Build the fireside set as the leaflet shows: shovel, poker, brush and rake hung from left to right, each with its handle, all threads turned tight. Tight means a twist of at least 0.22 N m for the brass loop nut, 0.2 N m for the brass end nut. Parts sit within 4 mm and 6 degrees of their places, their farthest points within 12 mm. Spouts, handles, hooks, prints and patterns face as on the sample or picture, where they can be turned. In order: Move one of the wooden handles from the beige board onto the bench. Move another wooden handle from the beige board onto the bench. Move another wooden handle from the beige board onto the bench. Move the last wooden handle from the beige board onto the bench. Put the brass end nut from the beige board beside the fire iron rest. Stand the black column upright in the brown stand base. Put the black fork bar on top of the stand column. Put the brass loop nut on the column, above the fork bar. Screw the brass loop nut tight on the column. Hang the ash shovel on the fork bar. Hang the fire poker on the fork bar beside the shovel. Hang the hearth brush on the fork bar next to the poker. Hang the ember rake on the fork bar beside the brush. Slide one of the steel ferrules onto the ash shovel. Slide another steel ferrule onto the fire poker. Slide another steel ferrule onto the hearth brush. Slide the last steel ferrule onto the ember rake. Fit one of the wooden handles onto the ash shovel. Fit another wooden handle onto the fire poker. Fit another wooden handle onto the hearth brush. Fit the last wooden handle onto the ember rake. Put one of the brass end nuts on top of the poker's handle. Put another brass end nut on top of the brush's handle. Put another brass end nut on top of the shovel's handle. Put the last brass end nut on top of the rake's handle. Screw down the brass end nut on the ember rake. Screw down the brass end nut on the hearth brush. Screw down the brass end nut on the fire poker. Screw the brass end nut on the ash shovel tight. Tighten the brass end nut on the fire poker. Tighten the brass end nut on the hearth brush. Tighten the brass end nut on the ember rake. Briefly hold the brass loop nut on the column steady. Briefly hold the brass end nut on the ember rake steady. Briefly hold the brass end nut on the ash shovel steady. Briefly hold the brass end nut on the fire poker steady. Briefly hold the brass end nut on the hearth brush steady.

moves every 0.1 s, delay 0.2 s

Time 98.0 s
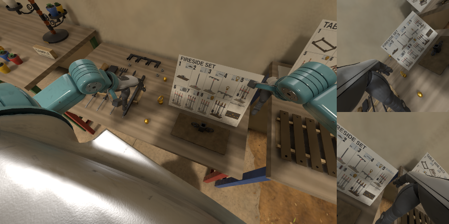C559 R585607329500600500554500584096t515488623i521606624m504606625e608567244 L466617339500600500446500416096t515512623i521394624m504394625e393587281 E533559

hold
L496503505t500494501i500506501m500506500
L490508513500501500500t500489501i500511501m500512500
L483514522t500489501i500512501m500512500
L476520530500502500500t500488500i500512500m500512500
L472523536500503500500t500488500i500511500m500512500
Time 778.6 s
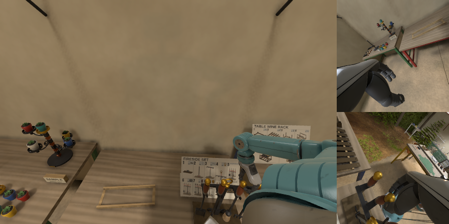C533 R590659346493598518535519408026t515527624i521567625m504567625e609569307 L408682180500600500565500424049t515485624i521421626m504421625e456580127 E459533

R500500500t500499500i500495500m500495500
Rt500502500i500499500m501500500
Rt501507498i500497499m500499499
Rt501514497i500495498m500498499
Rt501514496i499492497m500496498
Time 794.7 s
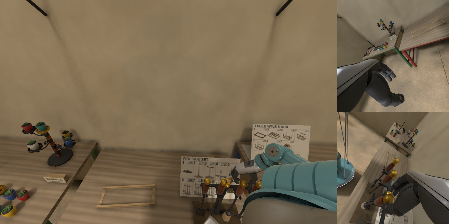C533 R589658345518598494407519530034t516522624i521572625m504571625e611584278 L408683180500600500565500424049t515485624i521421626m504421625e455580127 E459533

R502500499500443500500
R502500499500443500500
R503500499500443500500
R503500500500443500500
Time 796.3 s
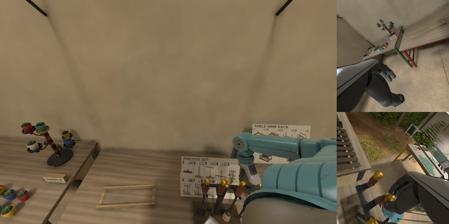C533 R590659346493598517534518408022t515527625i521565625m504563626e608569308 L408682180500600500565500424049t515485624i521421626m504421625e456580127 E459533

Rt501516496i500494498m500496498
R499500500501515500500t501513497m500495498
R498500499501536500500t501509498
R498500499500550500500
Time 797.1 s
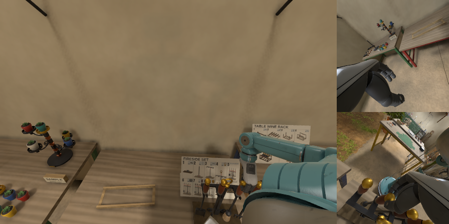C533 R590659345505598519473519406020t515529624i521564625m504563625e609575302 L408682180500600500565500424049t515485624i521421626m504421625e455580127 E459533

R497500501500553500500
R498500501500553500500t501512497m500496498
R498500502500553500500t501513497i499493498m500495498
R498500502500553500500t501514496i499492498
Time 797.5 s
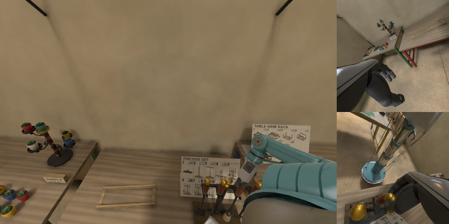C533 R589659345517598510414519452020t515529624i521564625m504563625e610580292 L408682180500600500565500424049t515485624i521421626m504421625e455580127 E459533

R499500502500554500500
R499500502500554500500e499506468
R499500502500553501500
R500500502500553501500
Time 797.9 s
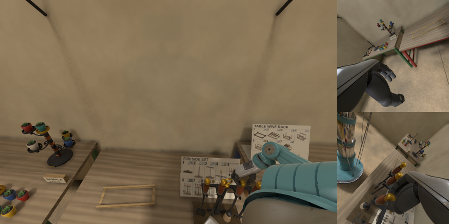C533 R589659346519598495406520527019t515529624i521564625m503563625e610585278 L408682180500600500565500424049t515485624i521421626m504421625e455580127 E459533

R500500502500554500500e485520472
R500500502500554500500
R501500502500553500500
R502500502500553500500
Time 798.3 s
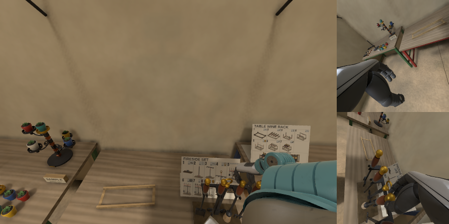C533 R589659346510598483452519585019t514529624i521564625m503563625e607589266 L408682180500600500565500424049t515485624i521421626m504421625e455580127 E459533

R502501501500554500500
R502501501500554500500
R501501500499553500500
R500500500499538499500e472520511
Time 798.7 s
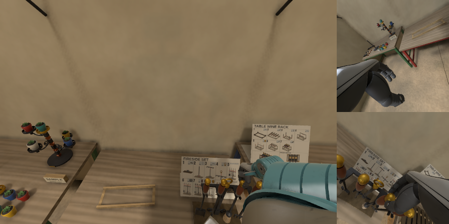C533 R589659347495598482526519595019t514529624i521564625m503563625e593603260 L408682180500600500565500424049t515485624i521421626m504421625e455580127 E459533

R500500500499518499500t503513497
hold
Rt503509498i500495498m501496499
hold
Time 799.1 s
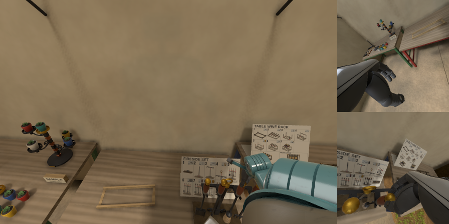C533 R589659347487598487571518568019t514529624i521564625m503563625e582612263 L408682180500600500565500424049t515485624i521421626m504421625e456580127 E459533

hold
Rt501510498
hold
Rt502514496i499491498m500495498
Rt503523492i499485496m500492497
R500500500500504500500t503529489i499482494m501490496
R500501499500515500500i499482493e498501505
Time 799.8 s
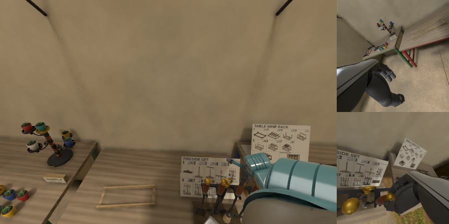C533 R589659347487598487571519568019t515529625i521564625m504563625e582612263 L408682180500600500565500424049t515485624i521421626m504421625e455580127 E459533

R500501499500526500500i499481493m501489496e495504510
R501500499500531500500t504530488
R501500499500532500500t504532486i499480492m500488495e483510516
R500500499500532500500t505536484i499477491m501487495e490505517
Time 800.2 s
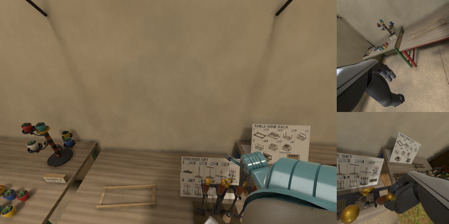C533 R589659347484598490583519552018t515530624i521563625m504562625e580613265 L408682180500600500565500424049t515485624i521421626m504421625e455580127 E459533

R501500499500532500500t505537483i500476490m501486494
R501500499500531500500t504530487i501480492m501489495
R500500499500531500500t504533485i499478491m501488495
R500500499499532500500t504530488i496483493m501489495e482505521
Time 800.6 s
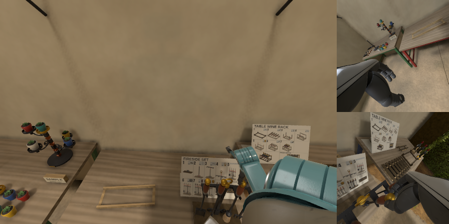C533 R590659346481598499598519509017t515530624i521563625m504562625e574616272 L408682180500600500565500424049t515485624i521421626m504421625e455580127 E459533

R500500499499532500500t504529488
R500500499500531500500t504533486i498480492m501487495
R500500499500527500500t504530488i498482493m501488495e473504520
R500500499500516500500
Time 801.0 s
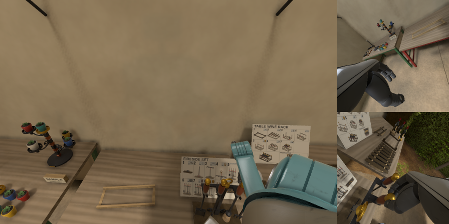C533 R590660346482598507591519464017t515530624i522562625m504562625e566619280 L408682180500600500565500424049t515485624i521421626m504421625e455580127 E459533

Rt504529488
Rm501489495
Rt504528489
hold
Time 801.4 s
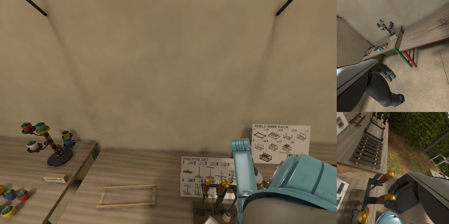C533 R590660346485598511579519441017t515530624i522562625m504563626e559619286 L408682180500600500565500424049t515485624i521421626m504421625e456580127 E459533

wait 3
Rt502519494i498488496m500493497
Rt500505499i500497499m500498499
Rt500499500i500501500m500501500
Rt500499500i500501500m501501500
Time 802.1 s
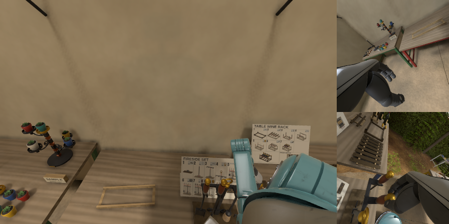C533 R590660346485598511579519442018t515530624i522563625m503563626e559619286 L408682180500600500565500424049t515485624i521421626m504421625e455580127 E459533

Rt500498500i500502500m501502500
Rt500498500i500502500m500502500
Rt500494500i500507500m500507500
Rt500494500i499508500m500507500
Ri499504500
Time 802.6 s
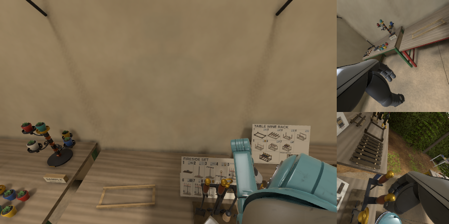C533 R590660346485598511579519442025t515527625i522566625m504566626e559619286 L408682180500600500565500424049t515485624i521421626m504421625e456580127 E459533

hold
hold
Rm500500499
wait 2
Rt500501500
R501498500500493500500t500501500i500501500
R502492502500473500500t500500499
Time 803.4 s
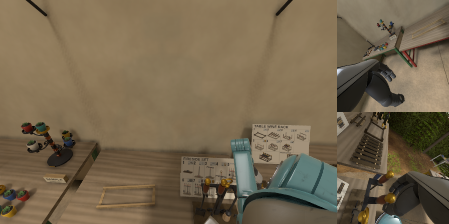C533 R590659346485598511579519442036t515521625i521571625m504572625e559619286 L408682180500600500565500424049t515485624i521421626m504421625e456580127 E459533

R502487503500455500500t500499500
R501484503500446500500t500499500
R499484502500445500500
R498484502500445501500e540484470
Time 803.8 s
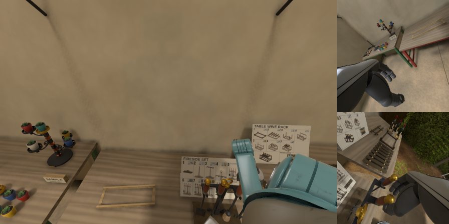C533 R591656347482598505594519473036t515521624i521572625m504572625e565619280 L408682180500600500565500424049t515485624i521421626m504421625e456580127 E459533

R497485502500445501500e541479472
R495491501500445501500e539476475
R493497501500445501500e537474479
R491499501501445501500e536472485
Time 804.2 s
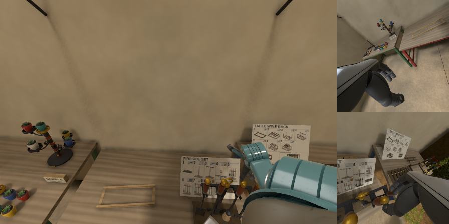C533 R590650347484598490584519550037t515521624i521572625m504572625e581613267 L408682180500600500565500424049t515485624i521421626m504421625e456580127 E459533

R489499501501445501500
R487500500500445501500
R486500500500445500500
R486499500500445501500
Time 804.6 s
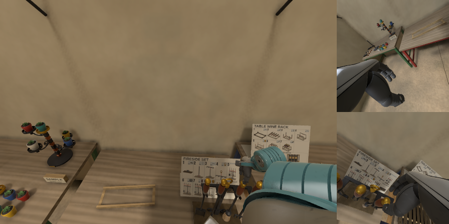C533 R586649347496598481522519596037t515521624i521572625m504572625e596601261 L408682180500600500565500424049t515485624i521421626m504421625e456580127 E459533

R485499500500446501500e515482520
R485499500500446501500e508490525
R484499500500445501500e509488531
R485500499500444500500
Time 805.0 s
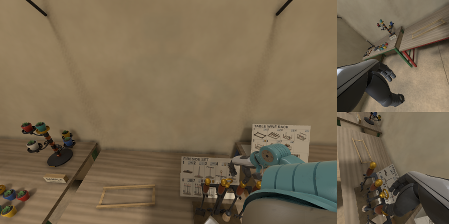C533 R580649346511598484446520582037t515521624i521572625m504572625e607589267 L408682180500600500565500424049t515485624i521421626m504421625e455580127 E459533

R486499499500444500500
R487499499500445500500
R488499499500445501500
R489499499500445501500
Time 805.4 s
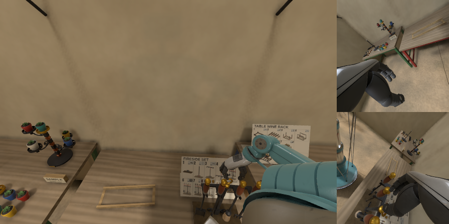C533 R574648347519598497403520517037t515521624i521572625m504572625e611583282 L408682180500600500565500424049t515485624i521421626m504421625e455580127 E459533

R491499499500445500500
R493499500500445500500
R495499500500445500500
R498500501500445500500
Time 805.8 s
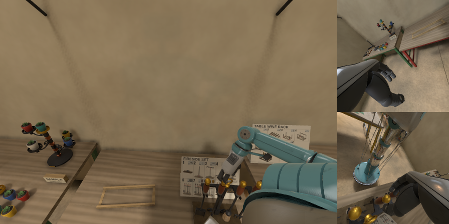C533 R569648346515598512421519442037t515521624i521572625m504572625e609577298 L408682180500600500565500424049t515485624i521421626m504421625e456580127 E459533

R500500501500452500500
R500500500500472500500
hold
R500500500500499501500
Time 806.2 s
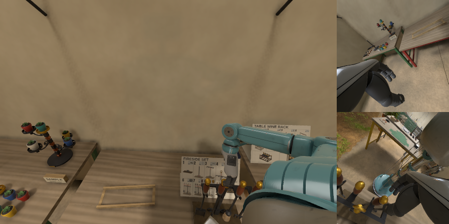C533 R568648347503598519485519403037t515521624i521572625m504572625e606570311 L408682180500600500565500424049t515485624i521421626m504421625e456580127 E459533

hold
hold
R499507500t500501500i500499500
R499515500e496502505
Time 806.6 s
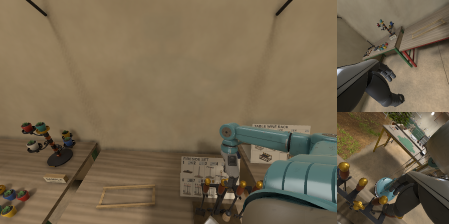C533 R568648347501598519493519402037t515521624i521572625m504572625e605570312 L408682180500600500565500424049t515485624i521421626m504421625e455580127 E459533

R500518501
R500518501
R499516500
R499513500t500502500i500497500m500498500
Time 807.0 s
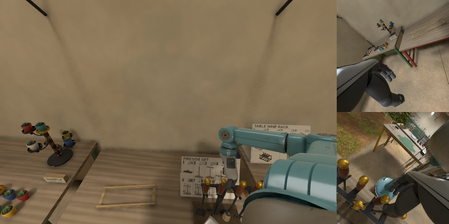C533 R567653347501598519493519402035t515522624i521572625m504572625e604571314 L408682180500600500565500424049t515485624i521421626m504421625e456580127 E459533

R500507500t500505500i500495500m500496500
Ri500495500m500496500
Rt500504500i500495500m500496500
Rt500504500i500495500m500496500
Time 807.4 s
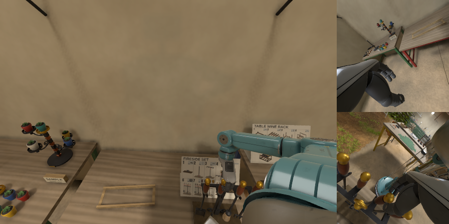C533 R567658347501598519493519402031t515524624i521569625m504571625e602574314 L408682180500600500565500424049t515485624i521421626m504421625e456580127 E459533

Rt500504500i500495500m500496500
Rt500499500i499500500m500496500
Rm500496501
Ri500500499m500496500
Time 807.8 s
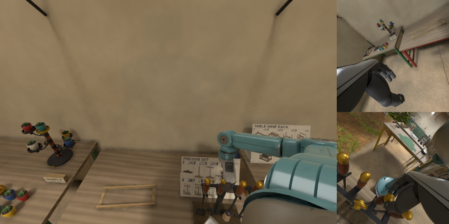C533 R567658347501598519493519402023t515527625i521565626m504565625e602574314 L408682180500600500565500424049t515485624i521421626m504421625e456580127 E459533

Rt500502500i500497500m500500499
Rt500508499i500495499m500500499
Rt500509498i500494499m500499499
R500501500500503500500t500509498i500493498m500498499
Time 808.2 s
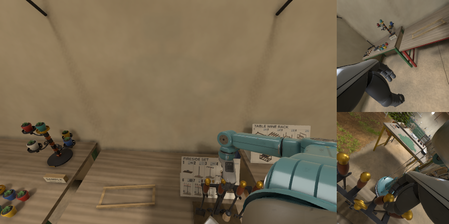C533 R567658347501598519493519402023t515526625i521565625m504562625e602574314 L408682180500600500565500424049t515485624i521421626m504421625e456580127 E459533

R499501500500522500500t501509498m500497499
R498500500500542500500t501510498i499492498m500496499
R498500500500552500500
R498501500500554500500t502511497i499491497
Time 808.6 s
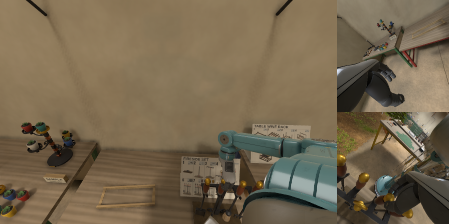C533 R567658347503598519480519404020t514528624i521564626m504563625e603575312 L408682180500600500565500424049t515485624i521421626m504421625e456580127 E459533

R498501501500554500500t502512497
R498500501500554500500t502513496i500491497
R498500502500554500500t502514496
R498500502500554500500
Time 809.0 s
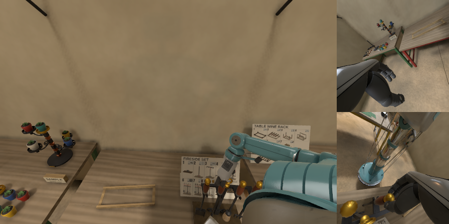C533 R567658347516598511419519445020t514528624i521563625m504562625e607579301 L408682180500600500565500424049t515485624i521421626m504421625e455580127 E459533

R498500502500554500500i499491497
R499500502500554500500
R499500502500554500500
R499500502500554501500e487524466
